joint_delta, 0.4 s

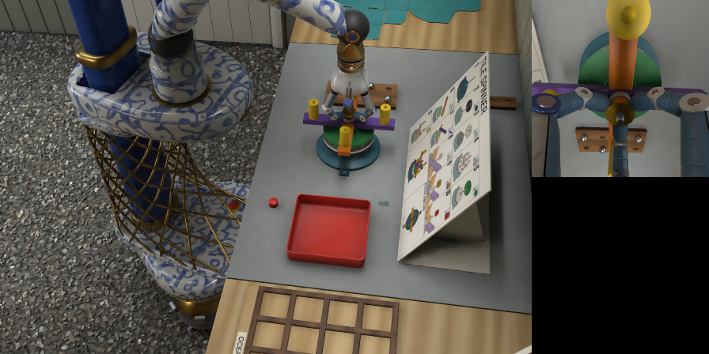R joints 27 33 41 98 -25 59 -146, 528 28 112, -1 -1 -100, -98 18 1, 26, tips 0 -22 131, 19 10 132, -18 10 132. Torso joints 495. Base. Camera 983 -1106 1228, -36 58 -73, 89 46 -7

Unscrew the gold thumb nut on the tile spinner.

R552528581501440518267486t500506497i490494494m511495493 T499 B500500500
